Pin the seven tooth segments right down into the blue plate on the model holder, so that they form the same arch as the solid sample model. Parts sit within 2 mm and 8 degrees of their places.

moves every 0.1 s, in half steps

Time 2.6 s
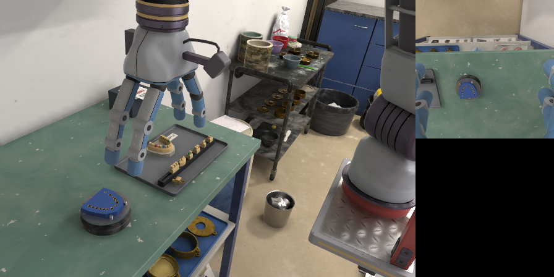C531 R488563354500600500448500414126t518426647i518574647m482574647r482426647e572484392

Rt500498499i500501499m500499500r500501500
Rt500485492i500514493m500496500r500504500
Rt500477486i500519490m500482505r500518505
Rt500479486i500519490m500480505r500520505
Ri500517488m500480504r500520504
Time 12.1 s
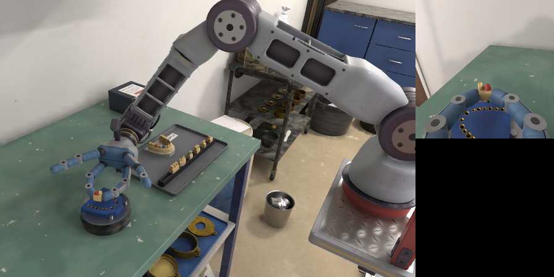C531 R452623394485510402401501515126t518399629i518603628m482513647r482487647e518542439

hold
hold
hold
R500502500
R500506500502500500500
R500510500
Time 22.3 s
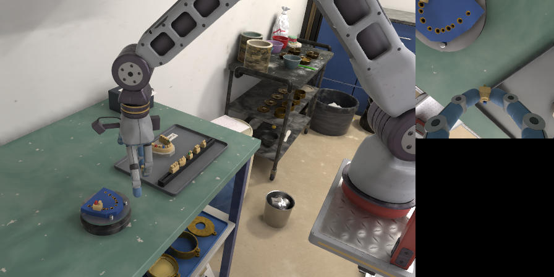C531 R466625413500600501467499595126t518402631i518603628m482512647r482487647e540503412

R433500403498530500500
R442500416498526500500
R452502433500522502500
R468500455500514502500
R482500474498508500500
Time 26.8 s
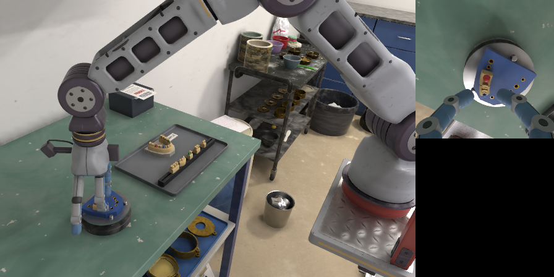C531 R451627391500600501491499600126t518402631i518603628m482522647r482479647e530514400

R514484519491490505500
R525492535485484511500
R536496546481478514500
R543496556476474518500
R545496559474472522500
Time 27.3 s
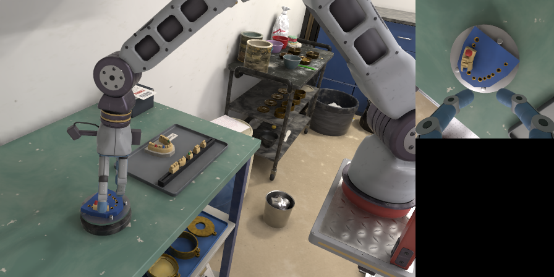C531 R458625401490598485474512596126t518402631i518603628m482521647r482479647e539505411

R543496558474474522500
R539496554478476522500
R537498552478478524500
R539498550478478524500
R539500552477478526500
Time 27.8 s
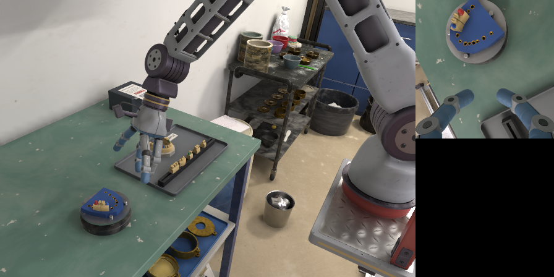C531 R468624414476590462452523585126t518402631i518603628m482521647r482479647e547499426

R541498554477478530500
R546500561477476534500
R552504567474476540500
R559512578473474546500
R564520585475476550500
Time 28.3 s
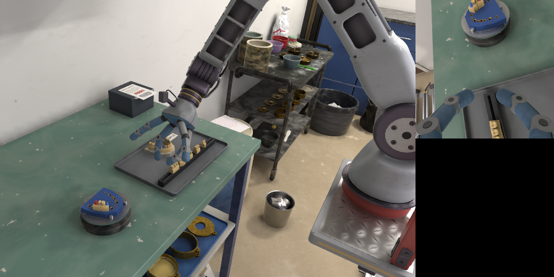C531 R482624432460565435426518564126t518402631i518603628m482521647r482479647e550503448

R559524576477480546500
R550526563484482539500
R536522544489488527500
R522516526494494516500
R509508511497496508500
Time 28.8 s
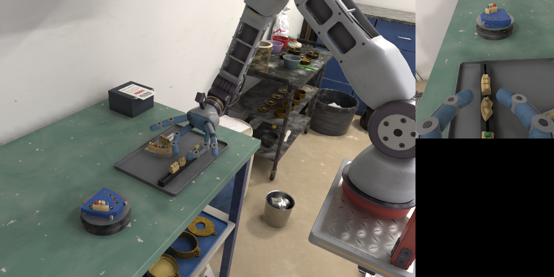C531 R494629446452541422415501553126t518402631i518603628m482521647r482479647e551516469

hold
hold
R500500500
R500502500
R500514500500500498500
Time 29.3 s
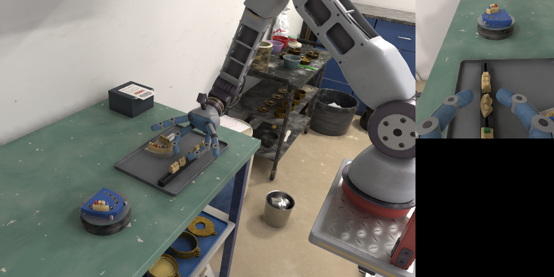C531 R494629447453540422414500552126t518402631i518603628m482521647r482479647e551517470

R500526500
R498530500502498498500
R500526500
R500514500
hold
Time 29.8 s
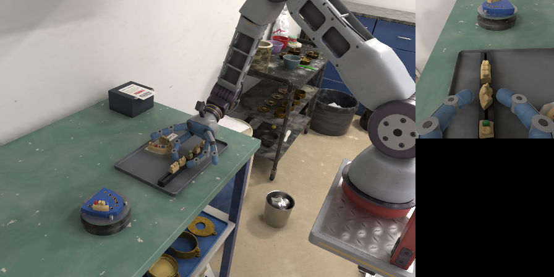C531 R494635447454541422414501551126t518402631i518603628m482521647r482479647e548522472

hold
Rt500517512m500491500r500508500
Rt500505505m500490500r500510500
Rt500496497
hold
Rt500491493m500495499r500505499
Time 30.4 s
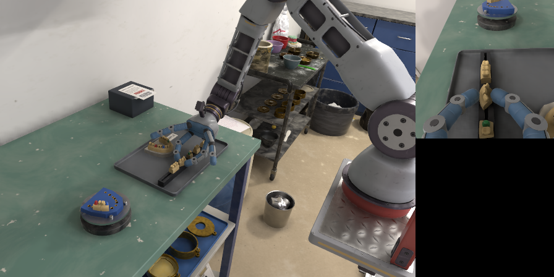C531 R494635447454541422414501551126t518403633i518603628m482514647r482486647e548522472

Rt500497497m500493498r500507498
Rt500498498m500491497r500510497
Rm500489496r500511496
Rt500502501m500487495r500513496
Rm500486495r500514495
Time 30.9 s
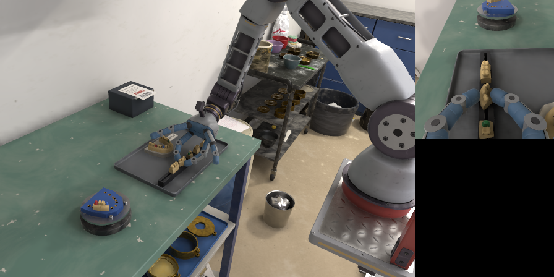C531 R494635447454541422414501551126t518399629i518603628m482513647r482487647e548522472

hold
hold
R500492500
R500480500
R500466500
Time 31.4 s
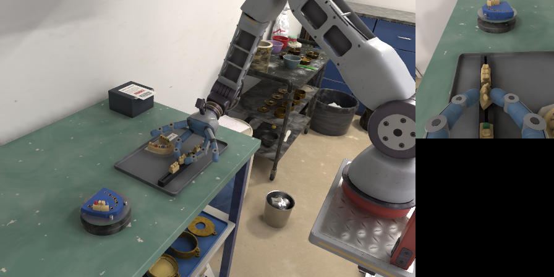C531 R494633447454541422414501551126t518401631i518603628m482513647r482487647e549520471

R498456498
R493454489
R484458476500502500500
R470472455
R460486434
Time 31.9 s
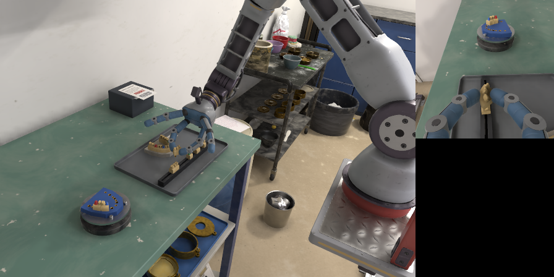C531 R489622440453542422414501552126t518401631i518603628m482513647r482487647e551511464

R448496417500502502500
R439498404500504502500
R436500397500504500500
R436500397500504500500
R435500399500504502500
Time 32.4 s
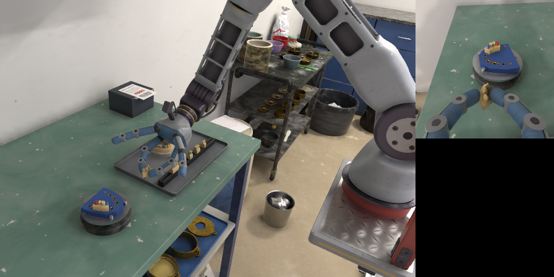C531 R472622413451541423416500554126t518401631i518603628m482513647r482487647e541511446

R437500401500504502500
R446500412
R457500429
R470500453500502500500
R481500472
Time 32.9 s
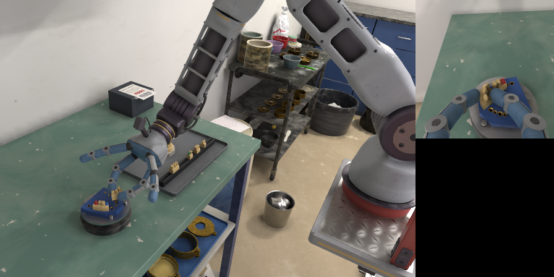C531 R460622394450541424417500555126t518401631i518603628m482513647r482487647e534512431

R491500489
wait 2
R500500500
hold
R500504500
R500508500
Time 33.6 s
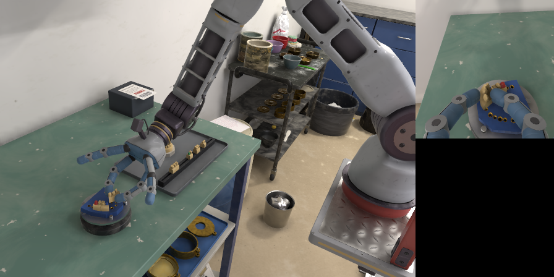C531 R459622393449541424417500556126t518401631i518603628m482513647r482487647e533513430

R500510500
R500510498
R500510498
R500510500
R500510500
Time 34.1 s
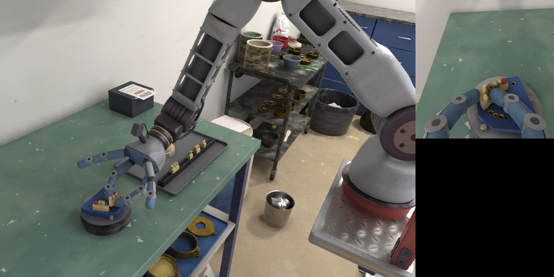C531 R459625393449541424417500556126t518401631i518603628m482513647r482487647e532514430

R500508500
R500508500
R500508500
R500510500
R500510500
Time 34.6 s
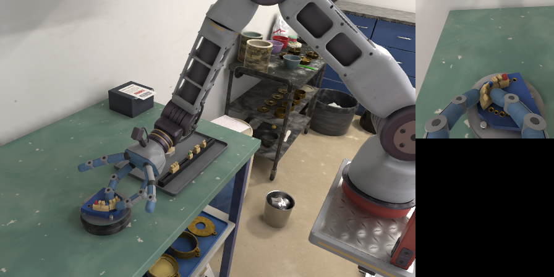C531 R459628393449541424417500556126t518401631i518603628m482513647r482487647e530516431

hold
Rm500498499r500502499
Rm500496498r500503498
Rm500495497r500504497
Rt500504503m500496497r500502497
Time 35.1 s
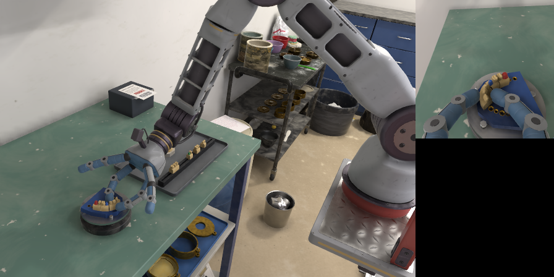C531 R459628393449541424417500556126t518401631i518603628m482514647r482487647e530517431

Rt500507506m500508499r500492499
Rt500499500m500509499r500490500
Rt500497498m500511500r500487501
Rt500495496m500506501r500494501
Rt500496498m500501501r500500501
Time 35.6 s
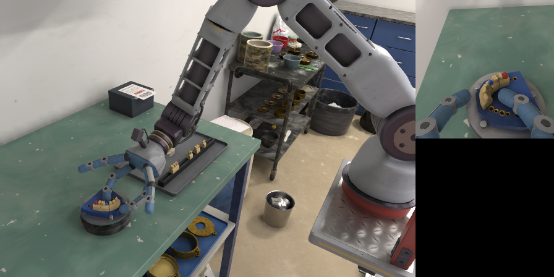C531 R459628393449541424417500556126t518401631i518603628m482524646r482475647e530517431

Rt500498499m500498501r500503500
Rt500498498m500497500r500503500
hold
Rt500501500
Rt500502501
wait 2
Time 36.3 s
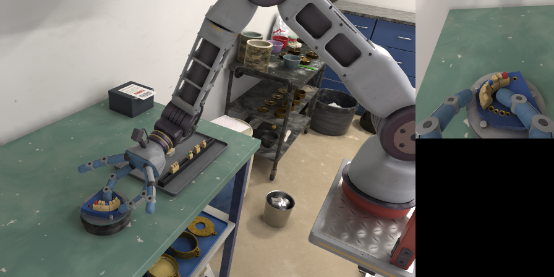C531 R459628393449541424417500556126t518401631i518603628m482521647r482478647e530517431

R500494500
R500486500
R500478500
R502474502
R509478513
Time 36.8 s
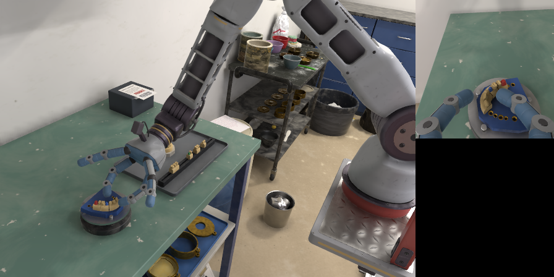C531 R460623393449541424417500556126t518401631i518603628m482521647r482478647e532514430

R517488528502498500500
R531494551
R543496575500498500500
R555500594498498500500
R564502603
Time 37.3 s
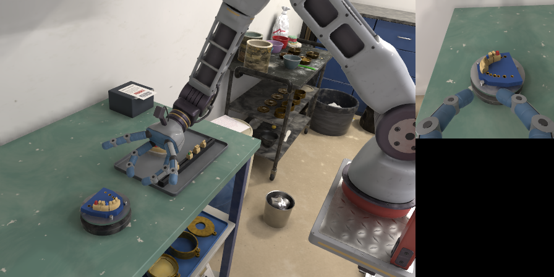C531 R471622412450541424416499554126t518401631i518603628m482521647r482478647e538511441

R568500607500498500500
R568500609500496500500
R566502611
R566504609500496500500
R566510607
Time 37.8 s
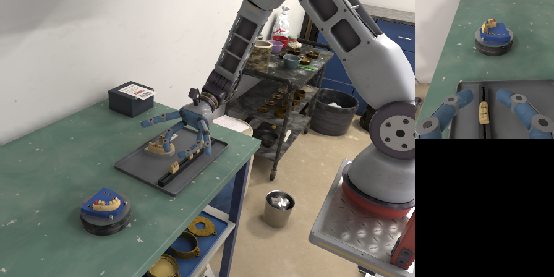C531 R488622439452541423415499553126t518401631i518603628m482521647r482478647e550511462

R564518607
R557522594500498500500
R547522575
R531520551500498498500
R519514532
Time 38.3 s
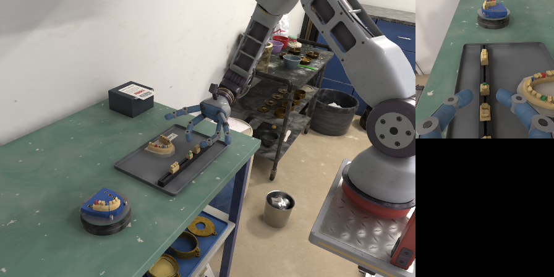C531 R502627461453541422414499552126t518401631i518603628m482521647r482478647e558517478

R509508513
R502502504
hold
hold
R500508500498500500500
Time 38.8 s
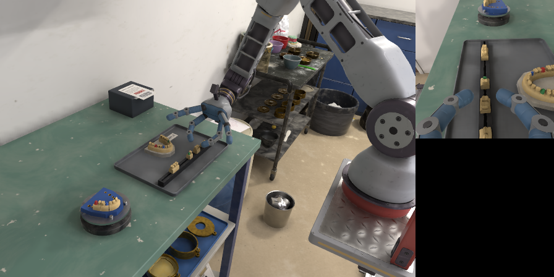C531 R504629463453541422414500551126t518401631i518603628m482521647r482478647e559518479

R500516500496500500500
R500524500
R500528500498500500500
R500524502
R500514502
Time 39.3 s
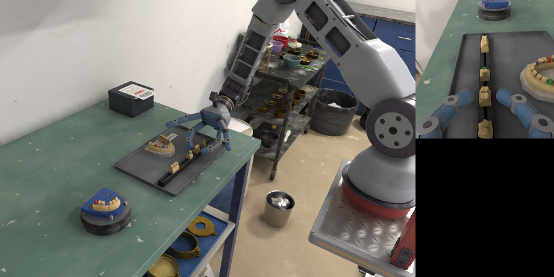C531 R504634463453539421414501551126t518401631i518603628m482521647r482478647e557524482

R500504500
hold
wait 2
Rt500511508m500490500r500510500
Rt500502502
Rt500498499
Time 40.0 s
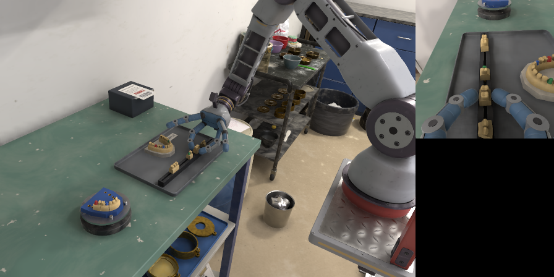C531 R504635463453540421414501551126t518406635i518603628m482514647r482485647e557524482

Rt500494496
Rt500496497m500495499r500505499
Rt500497497m500493498r500508497
Rt500497497m500491497r500510496
Rt500498498m500490496r500512495
Rt500502501m500488495r500513495
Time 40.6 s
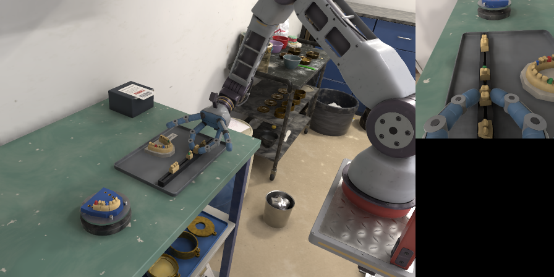C531 R504635463453540421414501551126t518399629i518603628m482513647r482487647e557524482

Rm500487494r500514494
hold
hold
R500490500
R500476500502500500500
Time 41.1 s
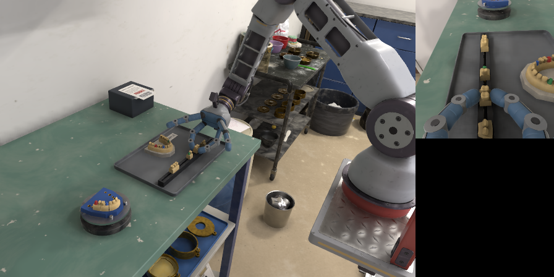C531 R504634463453540421414501551126t518401631i518603628m482513647r482487647e557524482

R500462498506500503500
R500452498508498505500
R499446494511492507500
R495450489515484508500
R488462483521472508500
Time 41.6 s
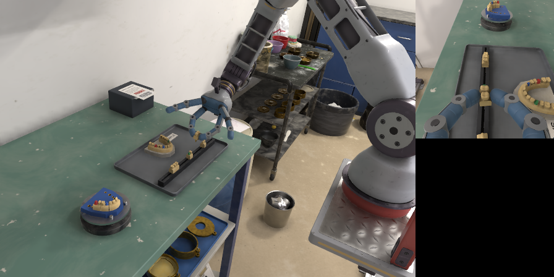C531 R503622462456545422411492546126t518401631i518603628m482513647r482487647e561512474

R482476478527460509500
R479488470531448507500
R477496466536440505500
R477500466538436506500
R477500466538436506500
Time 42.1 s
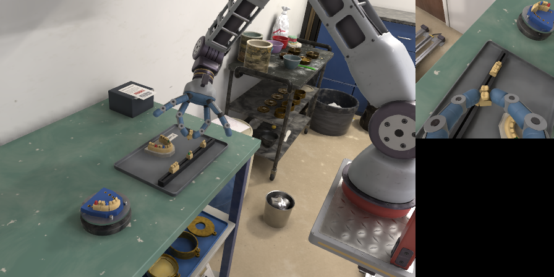C531 R499619454491567426402479494126t518401631i518603628m482513647r482487647e553507460

R475500463536436505500
R475500463536436505500
R477500466534436505500
R477500464534434503500
R477502464534434501500
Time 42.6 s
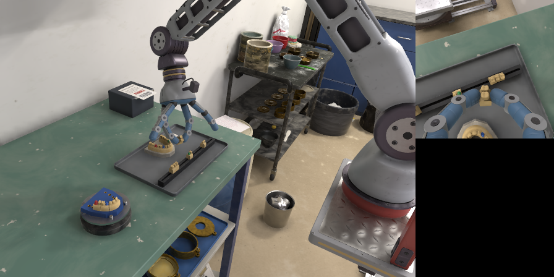C531 R494620446524587457427488433126t518401631i518603628m482513647r482487647e544505442

R477500466534434503500
R477502466532434501500
R477500466532434501500
R477502466532434499500
R477500466532434499500
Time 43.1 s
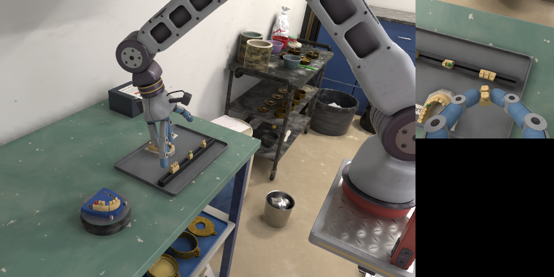C531 R488620439536593501475510404126t518401631i518603628m482513647r482487647e539505423

R475502465530432497500
R477500466531432495500
R475502467531432493500
R475502467531434493500
R475502465531434493500
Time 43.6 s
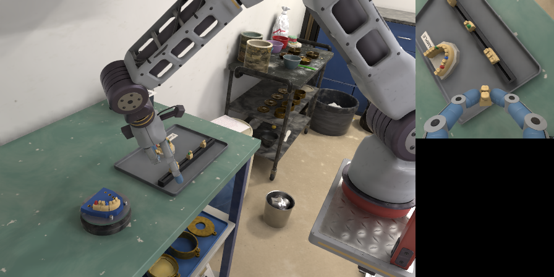C531 R480620430521583551542539418126t518401631i518603628m482513647r482487647e537506404

R473500465531432491500
R471500465529432489500
R471500465529432489500
R471500463531432489500
R469500463531432489500
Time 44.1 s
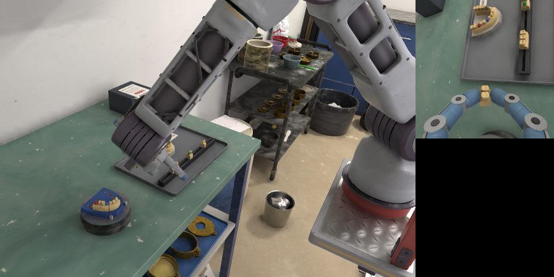C531 R471620421487564576584548474126t518401631i518603628m482513647r482487647e538508390

R467498463529432487500
R468498461529434487500
R466500458529434487500
R466500458529432487500
R464500458529432487500
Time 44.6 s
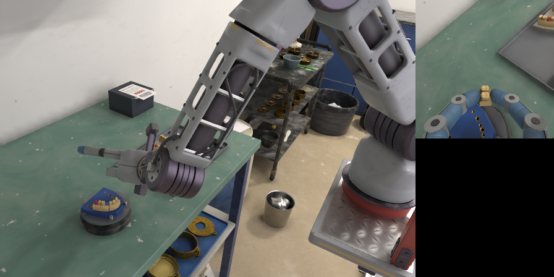C531 R461619410446547570584534542126t518401631i518603628m482513647r482487647e540509383

R462500454529432487500
R460500452529432489500
R462500454529434491500
R466502458525442492500
R473506467519454492500
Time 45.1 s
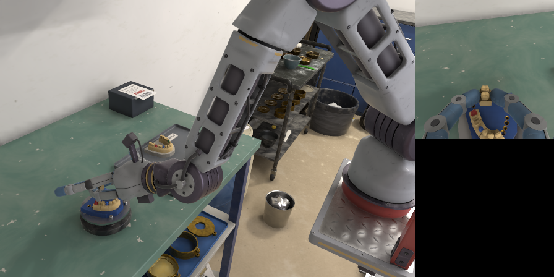C531 R450619396417539539545508589126t518401631i518603628m482513647r482487647e539509385

R482510480513468495500
R487510489508482497500
R492510495504492498500
R498506500
R500504502
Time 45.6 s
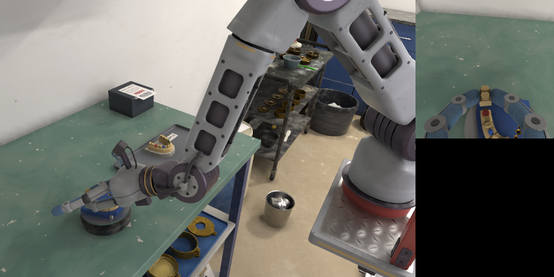C531 R447622393413540528531500595126t518401631i518603628m482513647r482487647e537510386

hold
hold
hold
R500502500
R498506500
R498510500498498500500
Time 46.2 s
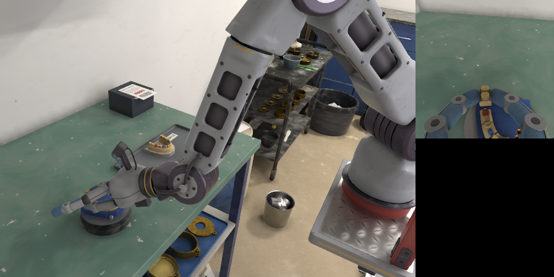C531 R446622393413540528531500595126t518401631i518603628m482513647r482487647e537511386

R498510500
R498510500
R498510500
R500510500
R500508500
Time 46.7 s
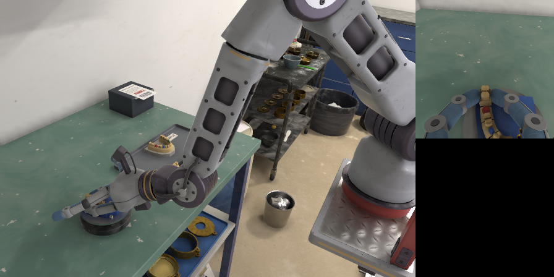C531 R446625393412540527530501595126t518401631i518603628m482513647r482487647e535513386

R500508500
R500510500
R500510500
R500510500
R500506500
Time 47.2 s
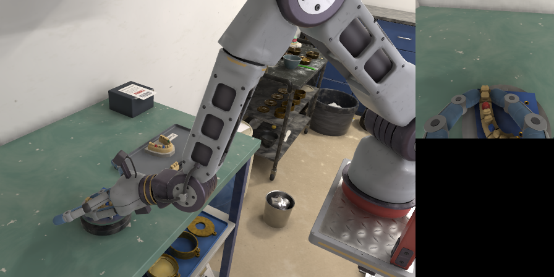C531 R446628393412540527530501595126t518401631i518603628m482513647r482487647e534515386

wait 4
R500500500
hold
hold
Rt500511509m500511500r500489500
Rt500502502m500509499r500491499
Rt500498499m500508498r500492498
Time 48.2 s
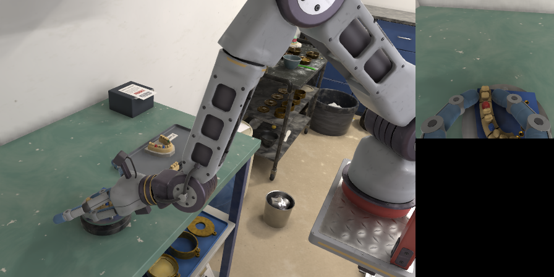C531 R446628393412540527530501595126t518407636i518603628m482518646r482483646e533515386

Rt500493494m500507499r500493499
Rt500495497m500502501r500498501
Rt500497498m500500502
Rt500500499r500501501
Rt500500499
